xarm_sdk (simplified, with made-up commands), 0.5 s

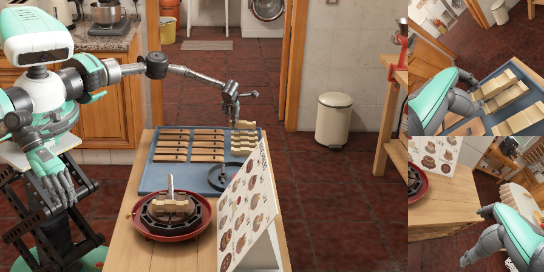R 515 -302 270, 0 0 -100, 100 0 0, 96, tips 15 -12 123, 21 106 124, 4 106 125, -13 107 122, -28 104 102. L 435 683 74, 1 0 -100, 52 -85 1, 18, tips 15 -31 124, 23 -64 125, 7 -64 125, -9 -40 59, -21 -40 54. Base. Camera 1516 -970 1030, -53 71 -46, 80 60 0
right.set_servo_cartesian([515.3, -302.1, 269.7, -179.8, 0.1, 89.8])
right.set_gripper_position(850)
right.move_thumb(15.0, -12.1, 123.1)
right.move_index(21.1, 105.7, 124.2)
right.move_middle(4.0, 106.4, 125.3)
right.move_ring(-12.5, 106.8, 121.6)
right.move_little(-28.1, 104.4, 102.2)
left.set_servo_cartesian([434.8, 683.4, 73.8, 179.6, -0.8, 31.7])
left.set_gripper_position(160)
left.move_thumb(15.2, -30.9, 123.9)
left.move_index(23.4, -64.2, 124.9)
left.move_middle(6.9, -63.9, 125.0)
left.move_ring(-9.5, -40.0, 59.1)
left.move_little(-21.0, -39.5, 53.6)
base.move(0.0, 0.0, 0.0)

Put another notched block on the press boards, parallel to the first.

right.set_servo_cartesian([515.3, -302.5, 269.5, -179.8, 0.1, 89.8])
right.move_thumb(14.9, -12.0, 123.1)
right.move_index(21.1, 105.6, 124.2)
right.move_middle(3.9, 106.3, 125.3)
right.move_ring(-12.6, 106.7, 121.6)
right.move_little(-28.2, 104.3, 102.2)
left.set_servo_cartesian([473.3, 562.0, 114.8, 179.7, -0.2, -0.2])
left.set_gripper_position(29)
left.move_thumb(17.1, -55.0, 114.8)
left.move_index(21.6, -51.2, 120.5)
left.move_middle(5.6, -50.9, 120.0)
left.move_ring(-10.4, -41.2, 56.4)
left.move_little(-21.1, -40.9, 51.6)
base.move(0.1, -0.1, 0.0)
